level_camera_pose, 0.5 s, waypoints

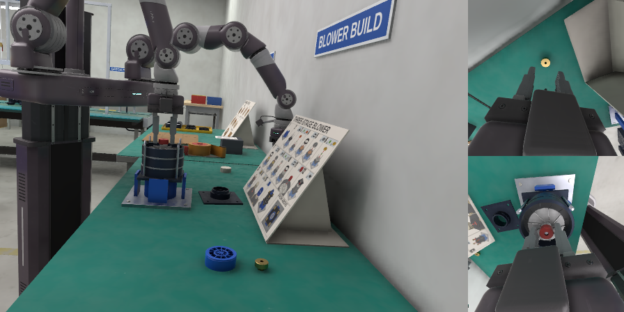R -182 153 983, 1 100 0, -98 1 -21, 35. L 183 238 1239, 0 100 0, -56 0 -83, 43. Base. Camera 326, 2 18 98, 100 -9 0
R454538496501600500402501479035 L546560560500600500444500417043 B500500500

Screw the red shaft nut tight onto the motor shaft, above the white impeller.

R455538496500600500483500401035
